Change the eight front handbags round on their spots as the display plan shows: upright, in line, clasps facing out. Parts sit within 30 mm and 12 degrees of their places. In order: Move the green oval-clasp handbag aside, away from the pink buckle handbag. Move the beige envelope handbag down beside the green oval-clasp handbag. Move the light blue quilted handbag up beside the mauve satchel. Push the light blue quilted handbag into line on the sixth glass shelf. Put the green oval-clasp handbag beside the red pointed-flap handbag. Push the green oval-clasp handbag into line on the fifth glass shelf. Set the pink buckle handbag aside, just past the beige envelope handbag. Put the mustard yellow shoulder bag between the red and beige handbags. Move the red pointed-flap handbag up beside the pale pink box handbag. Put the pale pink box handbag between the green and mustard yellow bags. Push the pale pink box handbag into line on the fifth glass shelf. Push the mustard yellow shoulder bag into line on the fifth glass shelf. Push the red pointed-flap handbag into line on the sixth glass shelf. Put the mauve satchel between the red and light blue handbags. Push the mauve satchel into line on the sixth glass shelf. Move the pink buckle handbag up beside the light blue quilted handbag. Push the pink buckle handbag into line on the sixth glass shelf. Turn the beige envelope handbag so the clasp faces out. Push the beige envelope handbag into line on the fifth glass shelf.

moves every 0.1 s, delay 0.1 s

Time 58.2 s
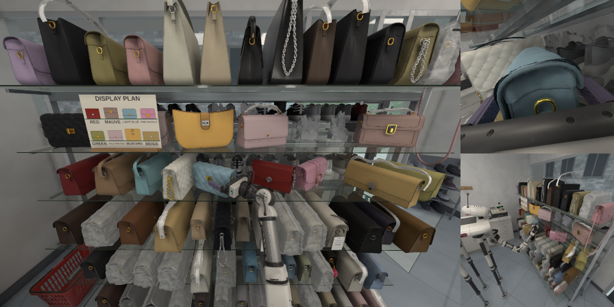C517 R482578416420493559559500581110e532644314 E500517

hold
R500500500500500500460
R500500500500500500460
R500500500500500500460
R500500500500501500460
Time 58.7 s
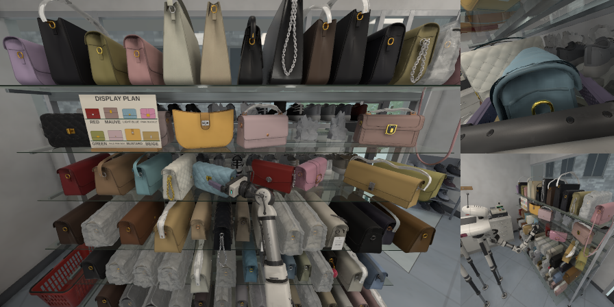C517 R482578416420493559559500581095e532644314 E500517

R500500500500501500460
R501500501500500500460
R500499501500500500490
R500490500500500500490
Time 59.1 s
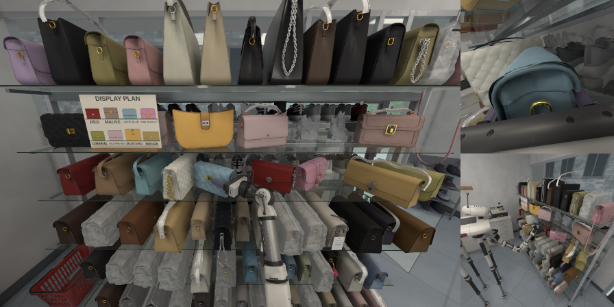C517 R482578416420493559559500580074e532644314 E500517

R500481500500500500490
R501474499
R501475499
R500483499e499492506
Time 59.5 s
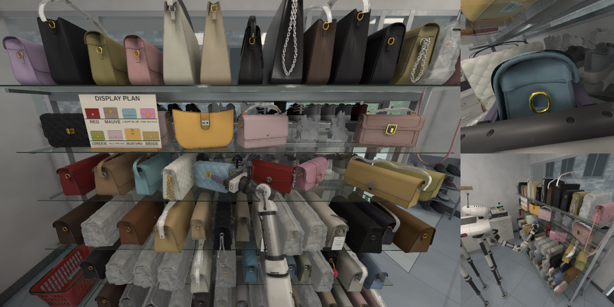C517 R482571416420494559559500580073e533638317 E500517

R500493500
hold
hold
hold
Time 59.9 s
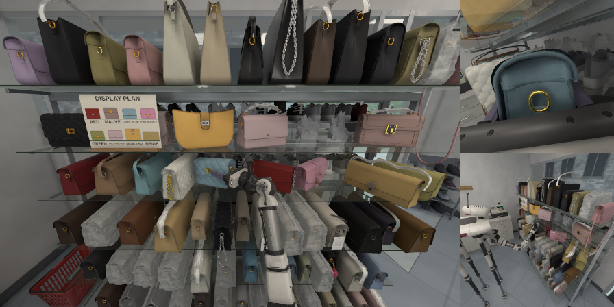C517 R482568416420493559559500580073e533637318 E500517

R500498499501500501500
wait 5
R500499499
hold
hold
hold
R512497486504500506500
R523495471507500510500
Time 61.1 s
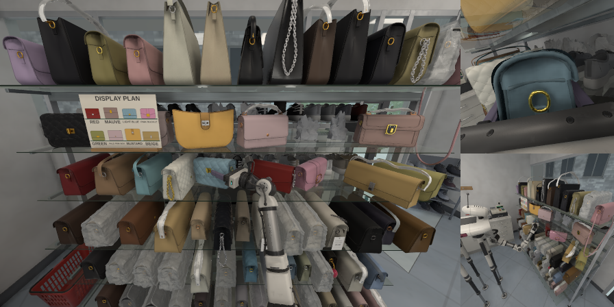C517 R482568416420493559559500580073e533640316 E500517

R523496458507499510500
R513496450505497506500
R506498445502495503500
R502498444501495501500
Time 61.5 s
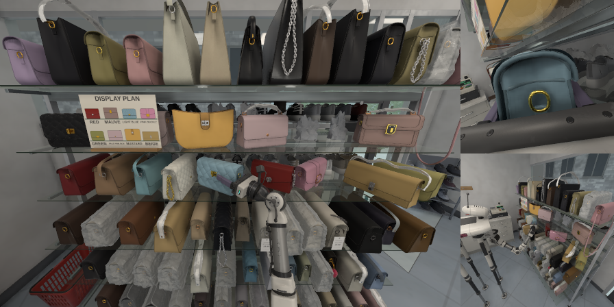C517 R490568401420480557558500581073e533649308 E500517

R500498444501495501500
R500498443501495501500
R500499443500495501500
R500498444500495501500
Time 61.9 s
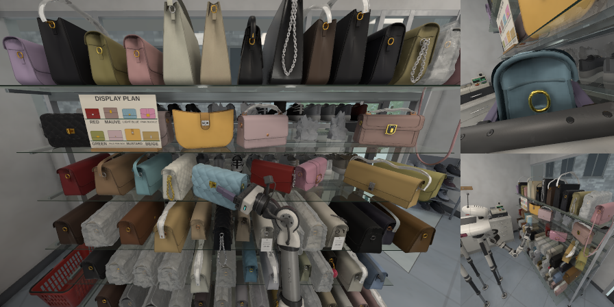C517 R491567377417479551553500585073e534657298 E500517

R500498444501495501500
R500499447501495500500
R500499466
R500499487
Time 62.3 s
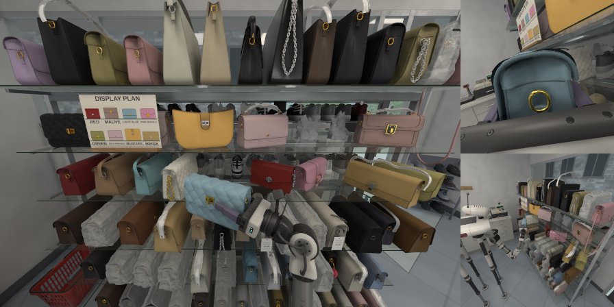C517 R491568353413480545546500589073e535663289 E500517

hold
hold
hold
B500498500
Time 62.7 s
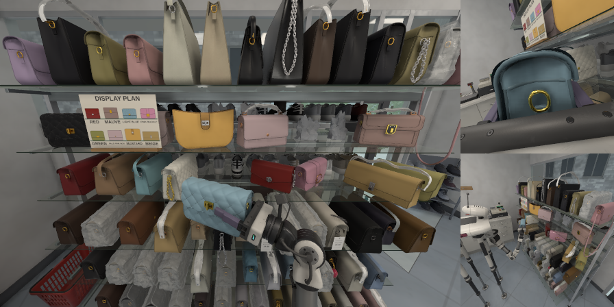C517 R491568351413480545546500589073e535663289 E500517

B500495500
B500491500
B500487500
B500483500
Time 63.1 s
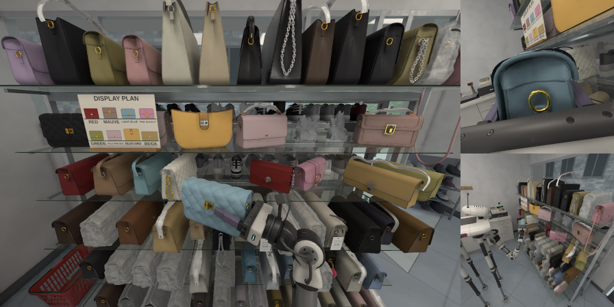C517 R491568351413480545546500589073e535663289 E500517

B500479500
B500476500
B500473500
B500470500
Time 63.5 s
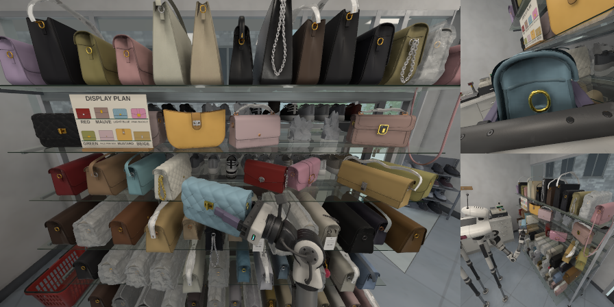C517 R491568351413480545546500589073e536663289 E500517

B500467500
B500465500
B501463500
B501460500
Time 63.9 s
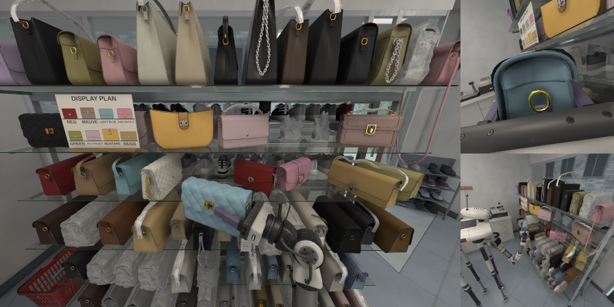C517 R491568351413480545546500589073e535663289 E500517

B500458500
B500456499
B500455499
R500499500500500501500 B500455500
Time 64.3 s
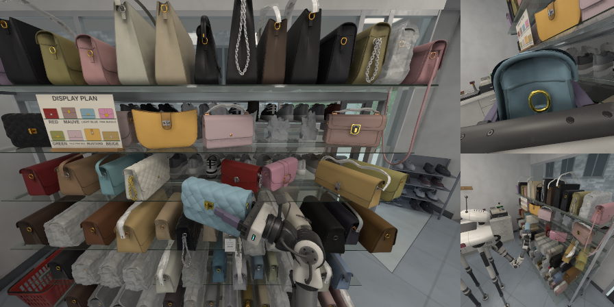C517 R491568351413480545546500589073e537663289 E500517

R500499500 B500454500
B500454500
B500453500
B500454500
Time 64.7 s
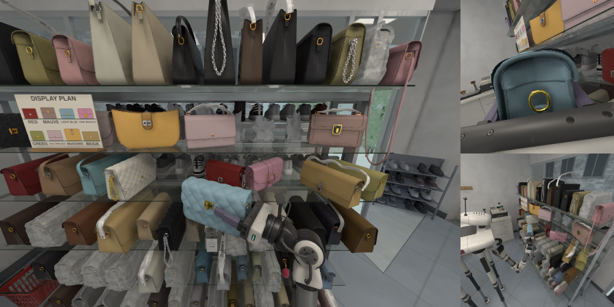C517 R491568351413480545546500589073e537663289 E500517

B501455500
B501456500
B500457500
B500458500
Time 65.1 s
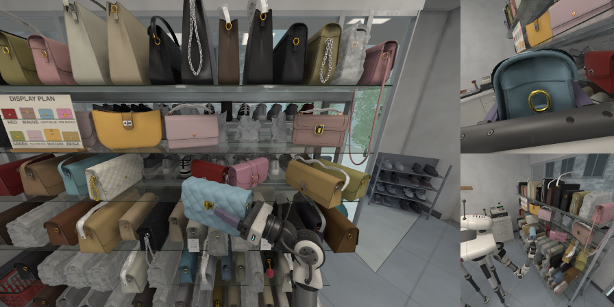C517 R491568351413480545546500589073e537663289 E500517

B500460500
B500462500
B500465500
B500468500
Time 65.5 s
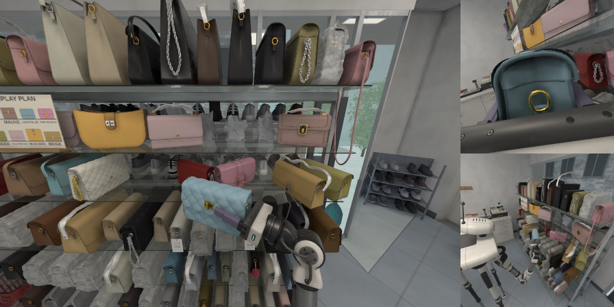C517 R491568351413480545546500589073e534663289 E500517

B500471499
B500474499
B500477500
B500480500
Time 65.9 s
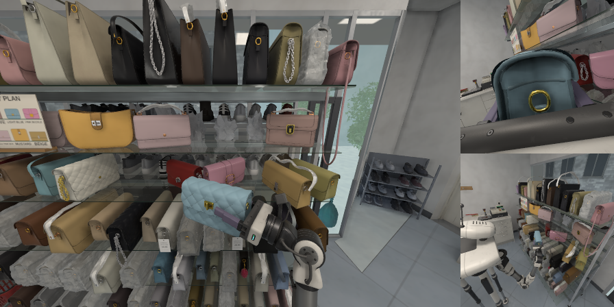C517 R491568351413480545546500589073e535663289 E500517

B500483500
B500487500
B500491500
hold
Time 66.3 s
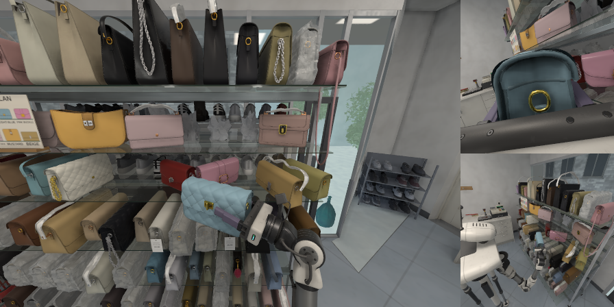C517 R491568351413479545546500589073e535663289 E500517

hold
hold
hold
hold
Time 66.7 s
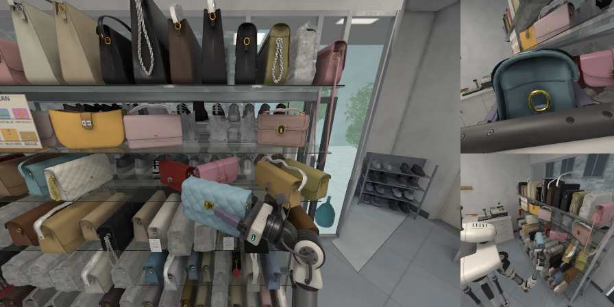C517 R491568351413480545546500589073e535663289 E500517

R502478500500499501500
R504456501500498501500
R505445501501498500500
R506445501501498501500
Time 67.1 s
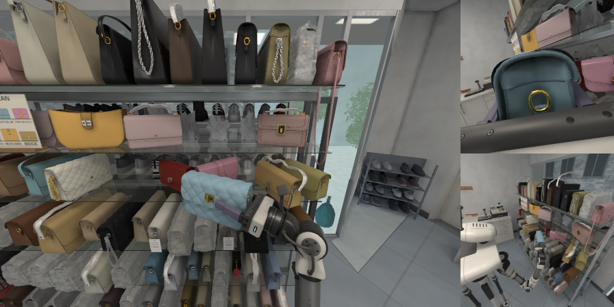C517 R492556352412480543544501590073e543652298 E500517

R505445500
R505446501501499501500
R505446501501498501500
R506447503
